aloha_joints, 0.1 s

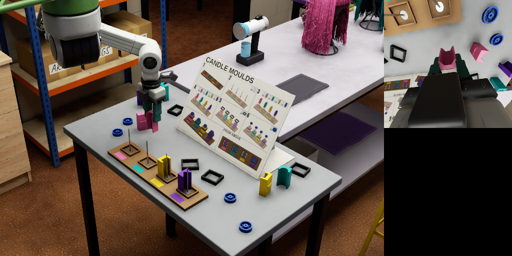R joints -75 83 116 109 -73 -68 140, 673 135 972, 0 0 -100, -2 100 0, 37. Torso joints 592. Base. Camera -291 -1131 1944, 57 62 -54, 74 -67 0
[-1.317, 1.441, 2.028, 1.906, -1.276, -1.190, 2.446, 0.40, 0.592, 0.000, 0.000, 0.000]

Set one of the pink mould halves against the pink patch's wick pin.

[-1.397, 1.445, 1.988, 1.999, -1.272, -1.251, 2.133, 0.00, 0.593, 0.000, 0.000, 0.000]
